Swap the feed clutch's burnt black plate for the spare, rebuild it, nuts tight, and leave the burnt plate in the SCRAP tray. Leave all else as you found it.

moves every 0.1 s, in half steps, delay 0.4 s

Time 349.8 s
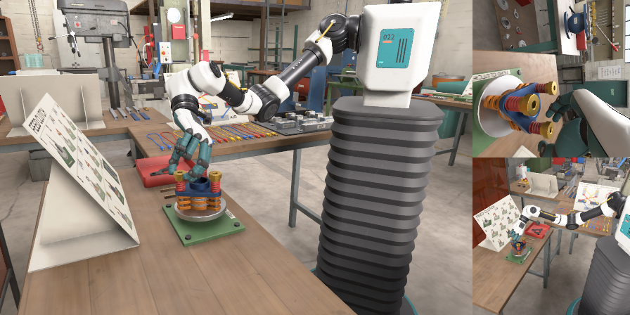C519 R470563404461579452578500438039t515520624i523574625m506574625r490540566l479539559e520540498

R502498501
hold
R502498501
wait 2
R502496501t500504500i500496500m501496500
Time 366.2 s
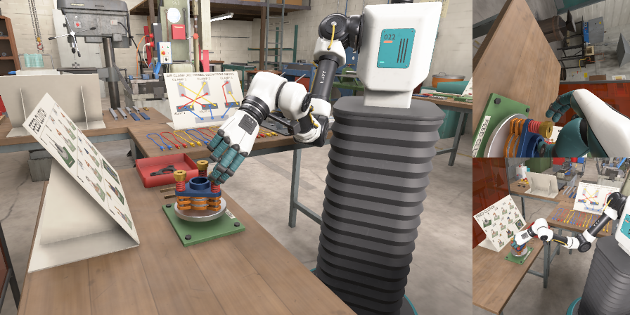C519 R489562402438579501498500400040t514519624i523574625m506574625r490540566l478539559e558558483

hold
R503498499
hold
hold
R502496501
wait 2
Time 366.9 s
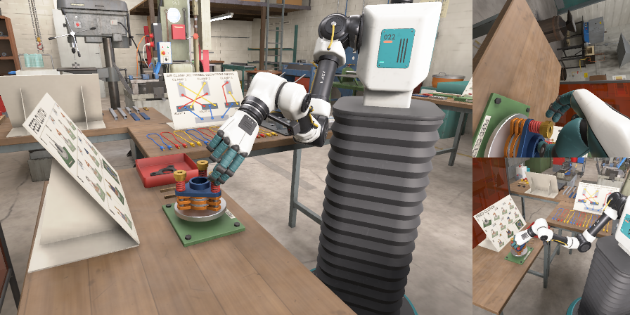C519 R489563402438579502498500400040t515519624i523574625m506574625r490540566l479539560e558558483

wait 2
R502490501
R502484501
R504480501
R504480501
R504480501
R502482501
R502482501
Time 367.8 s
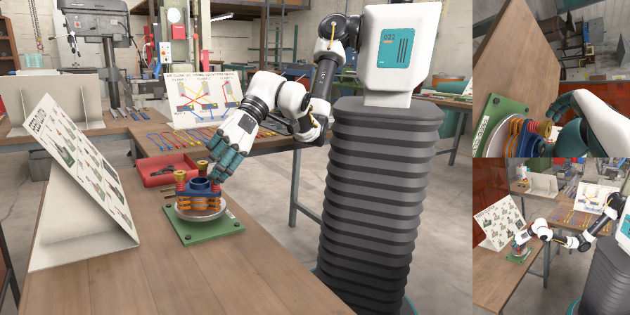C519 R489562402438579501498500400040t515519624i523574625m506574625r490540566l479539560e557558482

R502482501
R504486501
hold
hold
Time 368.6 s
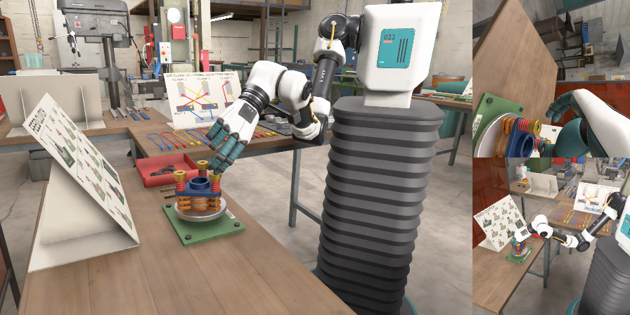C519 R489556402438579501498500400040t515519624i523574625m506574625r490540566l479539560e556556480

R502498507500464500500
R502498505500464500500
R502498505498464499500
R502496505498464499500
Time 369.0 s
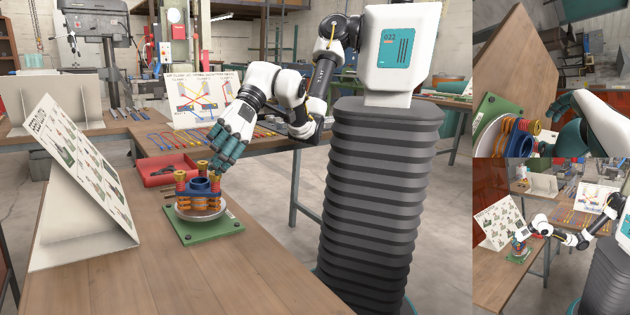C519 R489557402439579494510500401040t515519624i523574625m506574625r490540566l479539560e554557483

R502496505500464500500
R500498504500462500500
R500500504501464498500
R500500504501466498500
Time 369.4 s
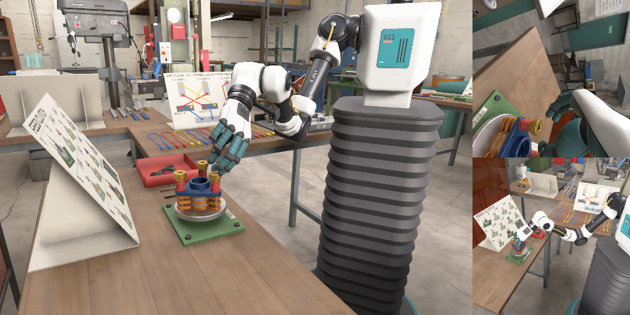C519 R489557403442579478535500406040t515519624i523574625m506574625r490540566l479539560e545557491

R501500503498472499500
R501510503498482499500
R503518503
R504522501
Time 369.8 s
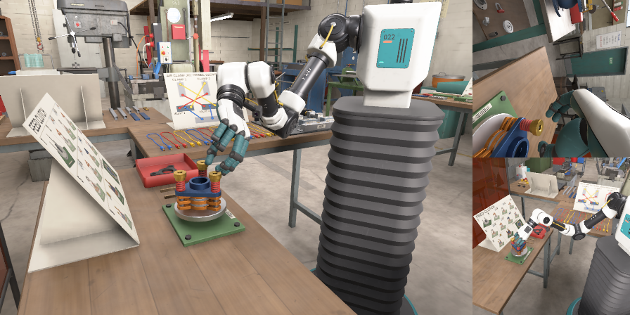C519 R489557403450579465558500418040t515519624i523574625m506574625r490540566l479539560e535554497

R504520500
R502512501
hold
hold
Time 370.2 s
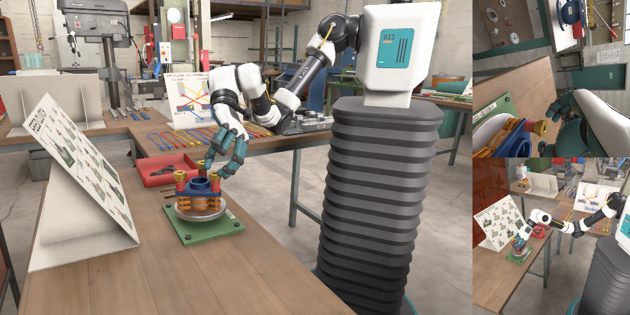C519 R489560403454579459566500425040t515519624i523574625m506574625r490540566l479539560e531552501

hold
R503496499t500504500i500496500m500495500
R501494498
Rm500495500
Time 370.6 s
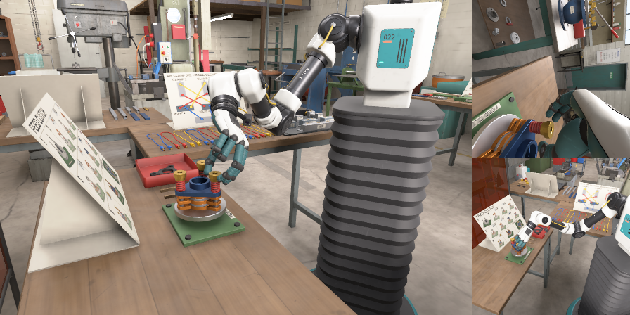C519 R489563403454579459566500425040t515519624i523574625m506574625r490540566l479539560e532553501

Rt500504500i500496500m500495500
R502496501m500495500
Rt500503500i500496500m500495500
Rt500504500i500496500m500495500
Rm500499500
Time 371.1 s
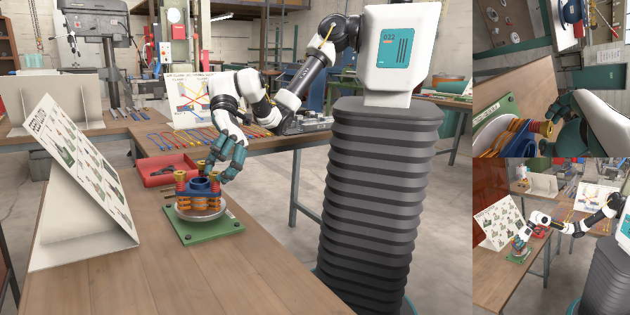C519 R489563403454579459566500425032t515523624i523570625m506569625r490540566l479539560e532552501

Rt500504500i500501500m500500499
Rt501512497i499495499m500493497r500500499l500500499
Rt503525491i499488496m499486494r500500497l500500497
Rt504535484i498481493m499480491
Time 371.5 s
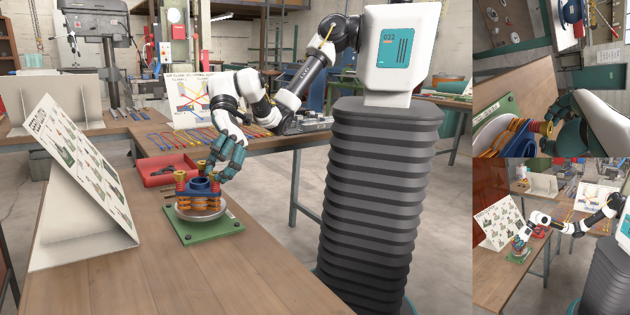C519 R489563403454579459566500425024t515526624i523566625m506564626r490540566l479539560e532552501

Rt504533485r500500497
Rt504534485i497482494m499480491r500500497l501500498
R506494500500502500500l501501498
R506494500500512500500r500500497l501501498
R506496500500526500500r500500497l500500498
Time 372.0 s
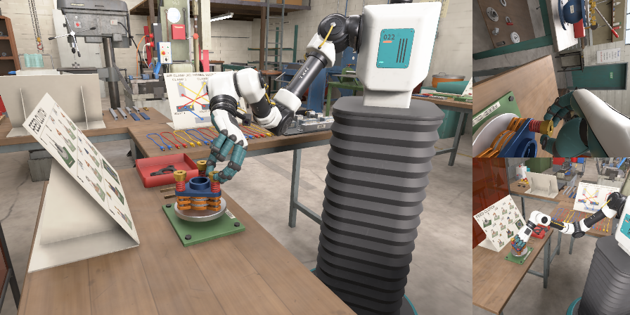C519 R488563403454579459566500425019t515530624i524564625m507564625r490540564l479539557e532552501

R507496498500534500500
R504494500499532502500r500501497l500500498
R504494500499520502500
R504494501t508535484i497485494l500501498
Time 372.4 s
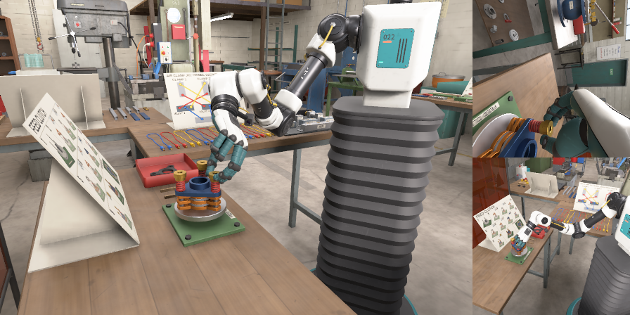C519 R488563402452579462562500421019t515529624i524564625m508563625r490540561l479540555e533553500

R503494503500504500500
Rt509536484r500501499l500501499
hold
hold
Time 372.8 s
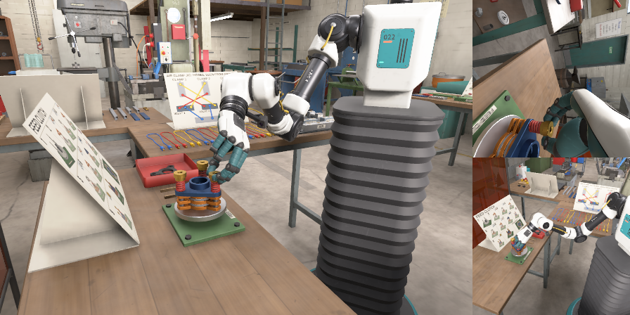C519 R489563402446579471547500412019t512529624i524562625m509563625r490541558l479540553e540556497

R504494501499510502500t510536484r499501499
R504494500500522500500
R504494500502528501500
R504494500502528501500
R506492500499518502500
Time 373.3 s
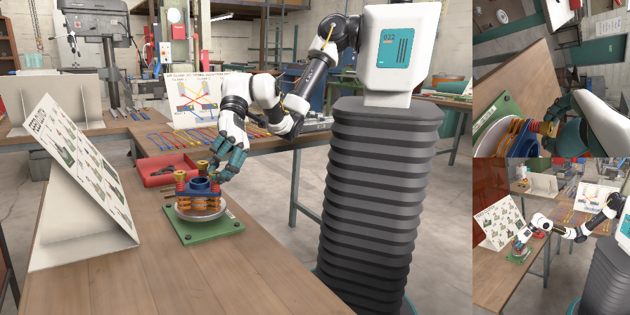C519 R488563402446579471546499411019t512529624i524562624m509563625r490542557l478541551e540556497

R506492502t513535483r500501500
hold
hold
R506492502500514500500
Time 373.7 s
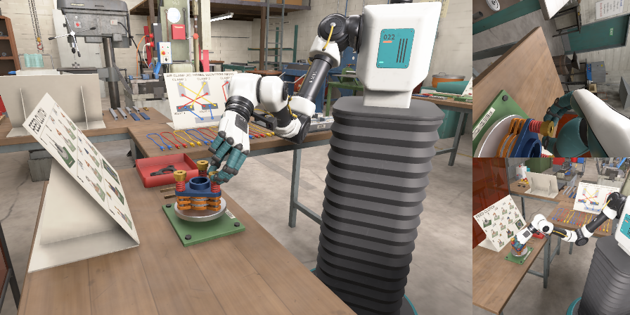C519 R488563402442579481532500405018t511530624i524562624m509563625r490542556l478541551e546558492

R506492500500524500500t514536483m496480491
R507492498500528500500
R507490498499528502500
R511490500499518502500t515535483i497484494m501486493
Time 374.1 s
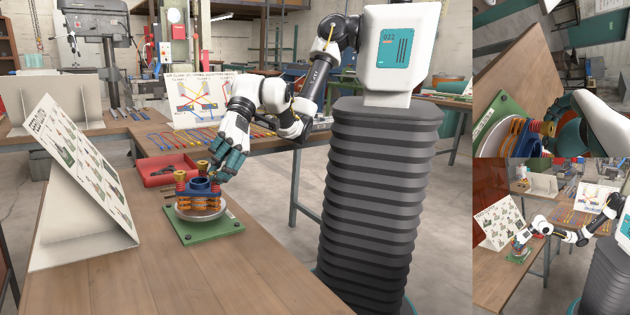C519 R488564402441579482529500404018t511530624i524562624m509563625r490543556l478541551e547558492

Ri497483494m502490495
hold
hold
R513492499500518500500t515534483i496482493m501488493
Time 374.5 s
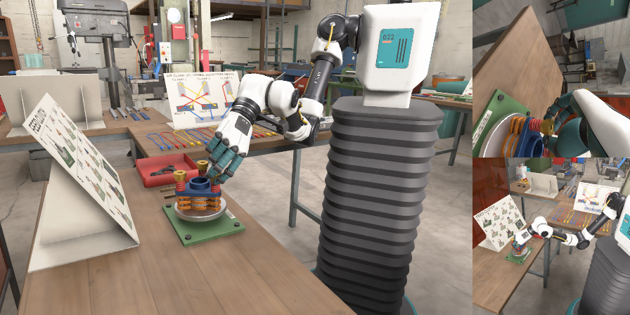C519 R487564402439579493512500401014t511532623i524563624m503557624r490543556l478541551e552558488

R514492497500532500500
R516492498500526500500
Rt507531486i497484495m501487493
hold
hold
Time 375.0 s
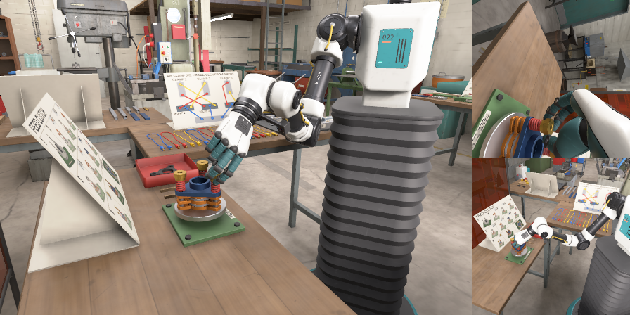C519 R487564402439579496507500400014t512532623i525563624m504558624r490543556l478541551e554558486

Rt506524490i497488495m499488494
Rt502509498i499496499m499496499
Rt501499500i500501500m500501500
Rt501498500i500503500m500503500
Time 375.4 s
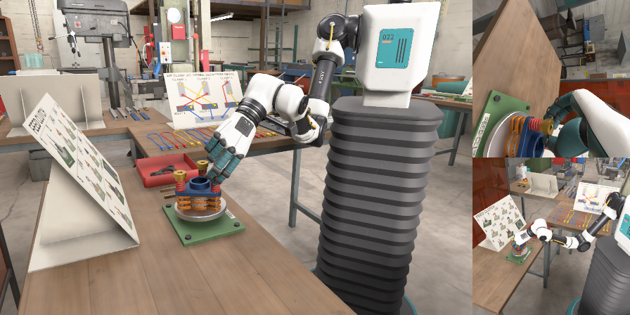C519 R487564403438579503496500400014t511533623i525563625m506559624r490543556l478541551e557558483

Rt502496499i500505500m500504499
Rt503488500i500512500m501511499r500498503l500499502
Rt505489500i499511500m501512499r500499503l500498505
Rt504492501i499504500r500498507l500499504
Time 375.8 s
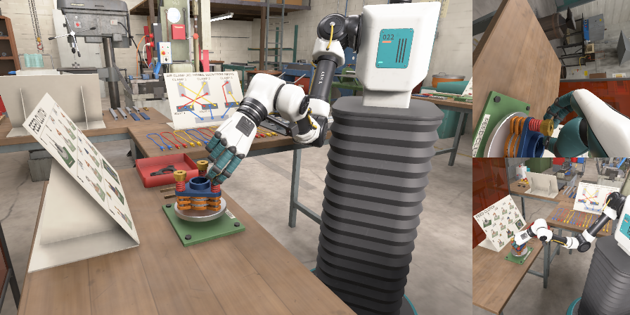C519 R488563403438579503496500400019t510530624i525565625m505562626r490543556l478541551e558558483

Rt502499501m500503500
Rm500499500r500500504l501500502
Rr500500502
Rr500500502
